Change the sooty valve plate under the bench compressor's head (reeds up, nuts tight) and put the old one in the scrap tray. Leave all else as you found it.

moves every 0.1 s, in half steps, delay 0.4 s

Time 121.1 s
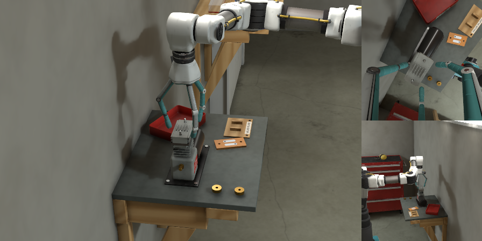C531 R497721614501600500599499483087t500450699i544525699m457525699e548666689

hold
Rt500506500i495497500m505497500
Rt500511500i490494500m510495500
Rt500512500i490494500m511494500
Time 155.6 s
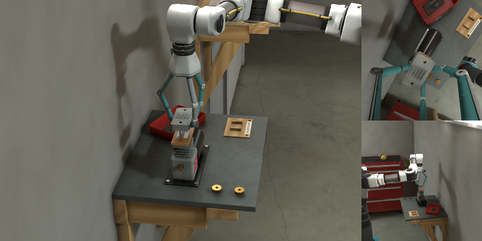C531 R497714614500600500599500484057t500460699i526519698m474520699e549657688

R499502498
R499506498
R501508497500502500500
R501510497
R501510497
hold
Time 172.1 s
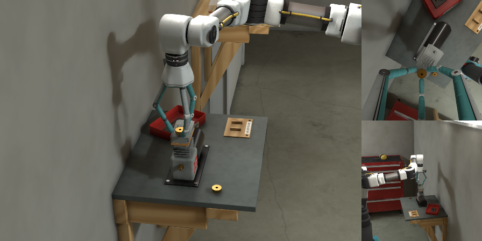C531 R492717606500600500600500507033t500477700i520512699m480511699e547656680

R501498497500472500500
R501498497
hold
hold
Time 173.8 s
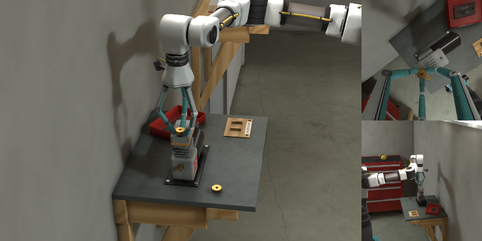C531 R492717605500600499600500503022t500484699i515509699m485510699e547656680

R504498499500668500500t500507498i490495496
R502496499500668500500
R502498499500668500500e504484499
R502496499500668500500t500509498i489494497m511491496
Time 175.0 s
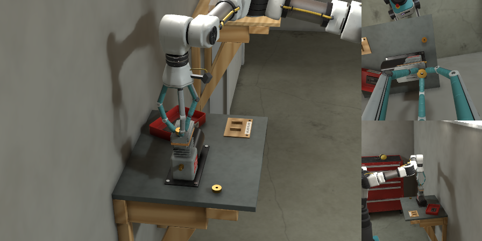C531 R493717606500600500412500453021t500483699i515509699m485509699e549648679

R504496499498668501500t500510498i488494496m512492496
R504498499498668501500t500510497m512492495e507474495
R502498499498660501500i488494496m513492495
R501496497500620500500t500509497i489494496m511492496
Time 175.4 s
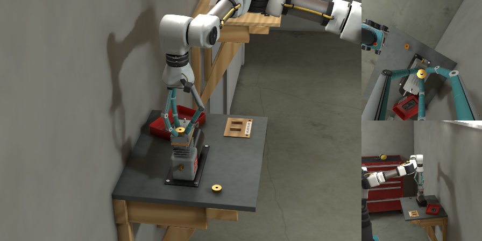C531 R492717606500600500408500540022t500483699i515509699m485508699e549644678

hold
R501496497500530500500
hold
hold
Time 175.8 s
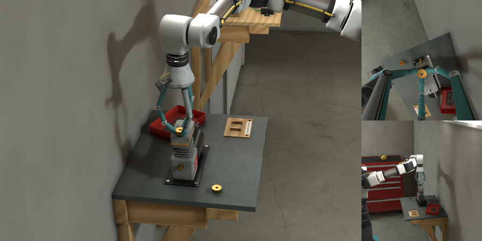C531 R493717606500600500472500596021t500483699i515509699m485509699e551640678

hold
R502496499500496500500t500507498i491496497m509494497
R502496499500488500500t500502499i497498499m503498499
R502496499500468500500t500499500i501500500m499500500
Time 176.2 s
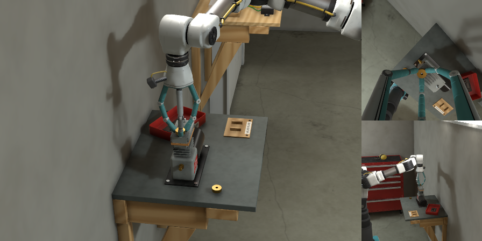C531 R493717606500600500493500600021t500483699i514509699m485509699e551639677

R501496497500442500500t500499500i501501500m499501500e498510501
R503496497501406502500t500499500i502501500m499501500
R503496497501374502500t500498500i502501500m498501500
R504498499503354501500t500496500i503501500m497502500e493526503
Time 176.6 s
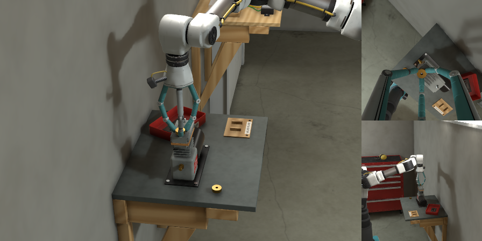C531 R493717606500600500487500599023t500482699i515509699m484509699e551639678

R502498499502344499500i503501500
R502500499502340499500
R503498497500340500500t500499500e493528505
R502498499500338500500
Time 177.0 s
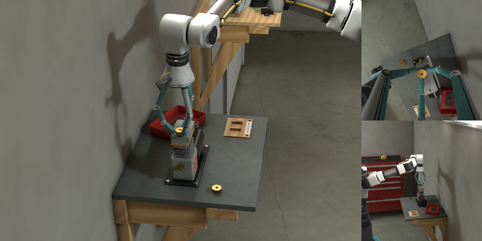C531 R493717606499600500435500576029t500479699i518511699m482510700e550642679

R502498499500338500500
R504498499500338500500e494524500
R503498497501340502500
R503498497501340502500
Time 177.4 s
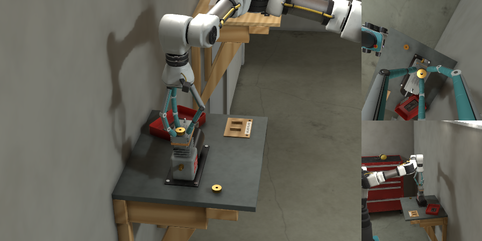C531 R492717606500600500400500502033t500477699i520512699m480512700e549646679

R503498497501340502500i501500500e495518498
R501500497502338499500
R502498499502338499500
R502496499503338501500e497516499
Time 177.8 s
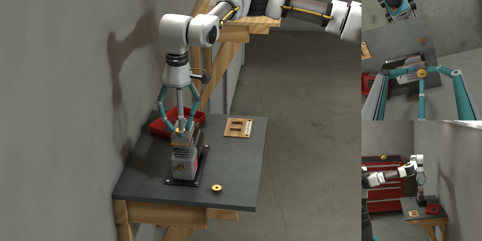C531 R493717606500600500434499425033t500477699i520512699m480512700e548650680

R502498499501338502500
R502498499501338502500m499500500
R503498497500338500500e498514501
R503498497500340500500
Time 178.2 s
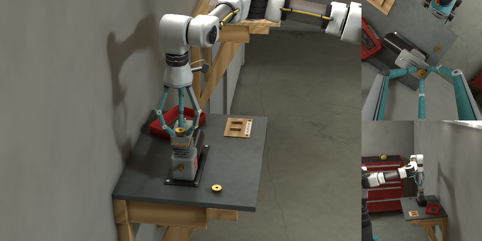C531 R493717606500600500514500401034t500477699i520512699m480512700e547653679

R501498497500340500500
R503498497501340502500e497512499
R502498499501338502500
R504496499501338502500
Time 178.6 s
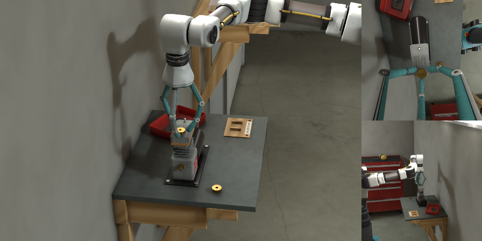C531 R493717606500600500584500446034t500477699i520512699m480512700e547654680

R504496499501346502500
R501498497500386500500
hold
R501498497502472499500
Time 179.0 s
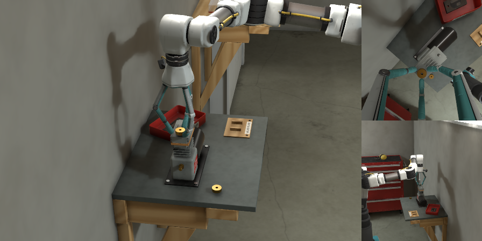C531 R493717606500600500596500528034t500477699i520512699m479512700e547656680

hold
hold
hold
R504498499500504500500t500503500i498499500m503499500
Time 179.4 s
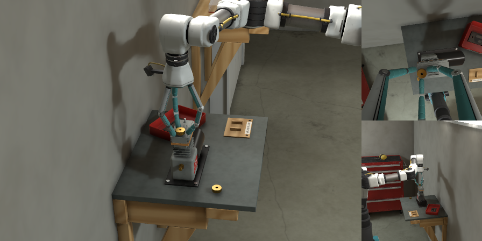C531 R492717606500600500571500570034t500477699i520512699m479512700e547658679

R504500499500506500500t500505500i496498500m505498500
R504500499500508500500t500505500i496498500m505498500e500498500
R503500497500516500500t500503500i496498500m503498500e503496503
R501498497500556500500t500504499i496498499m505497499
R502498499500602500500t500506498i494496498m507495497
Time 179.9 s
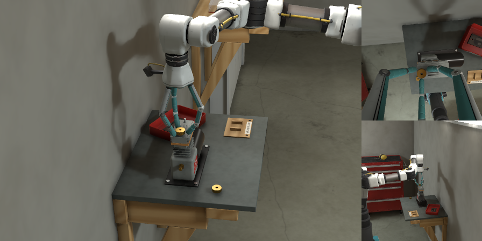C531 R493717606500600500571500570031t500479699i519511699m481511700e546658679

R502498499500640500500t500505498i495497498m506496498e500494500
R502498499500658500500t500506498i493497497m506496497
R502498499500666500500i492496497m507495497e503484503
R502498499500668500500t500507498
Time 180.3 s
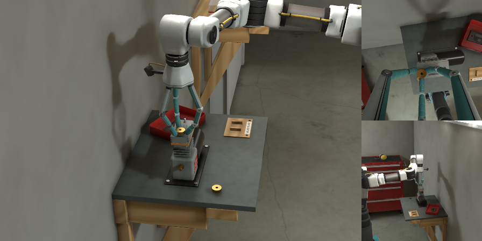C531 R493717605500600500581500559023t500482699i516509699m485509700e547657679

R504498499500668500500m508495497
R504498499500668500500i492496497e502486499
R504498499500668500500i491496497m508494497
R504498499500668500500t500507498m509494497
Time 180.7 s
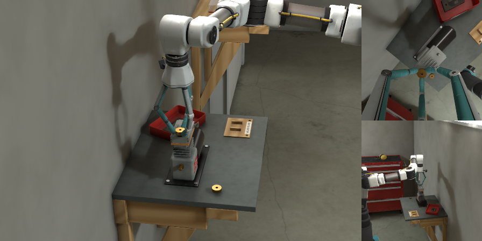C531 R493718605500600500598500481022t500483699i515508699m485509699e547655680

R504498499500668500500i491495497e504482499
R504498499500668500500t500508498
R504496499500668500500i490494496m511494496
R503498497500668500500t500509497i489493496m512493495e502486495
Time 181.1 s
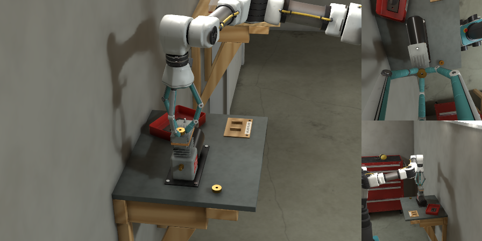C531 R492718606499600500546500411022t500483699i515508699m485509699e547653680

R501498497497668499500
R503498497498668501500i488493496e503482497
R503496497498668501500i488494496m511493496
R503496497500668500500e503478492
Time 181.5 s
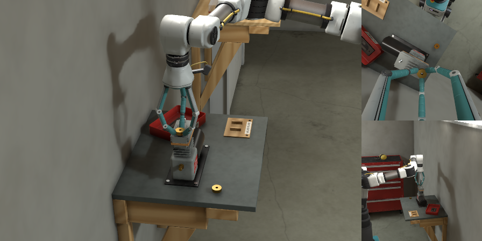C531 R493718606499600500460500408021t500483699i515509699m486509699e548650680

R503498497500668500500
R501498497500668500500e506472493
R501496497500668500500
R501496497500668500500
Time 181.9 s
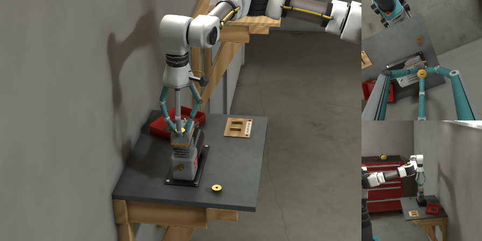C531 R493718606499600500403500474021t500483698i515508699m486509699e549647679

R501496497498668501500e505472491
R501496497498660501500
R502496499500620500500
hold
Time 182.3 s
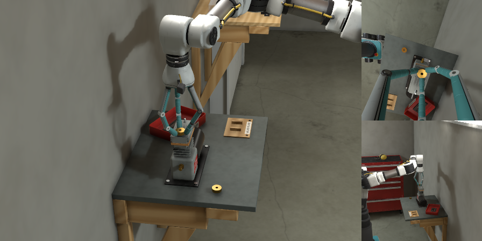C531 R493718606500600500419500559021t500483698i515508699m486509699e550643678

R502498499500530500500
hold
hold
hold
